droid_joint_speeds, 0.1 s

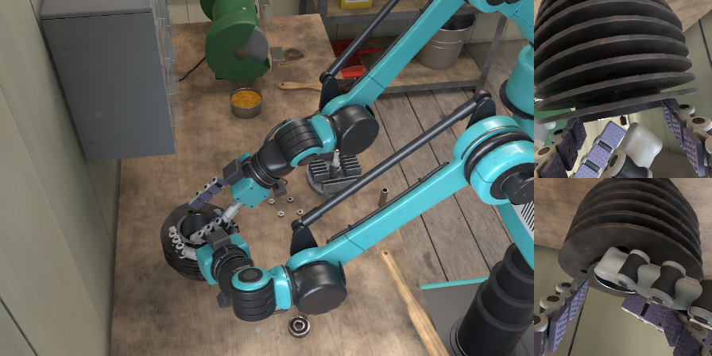R joints -20 55 133 -20 47 29, 809 37 1030, 72 -1 -69, 1 100 0, 73. L joints 7 76 128 68 77 -85, 813 42 1015, 32 -87 -37, 94 35 0, 79. Torso joints 286. Camera 772 733 1877, -9 -68 -73, -99 13 0

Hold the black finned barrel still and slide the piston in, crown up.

[0.00, 0.00, 0.00, 0.00, 0.00, 0.00, 0.38, 0.00, 0.00, 0.00, 0.00, 0.00, 0.00, 0.41, 0.000]
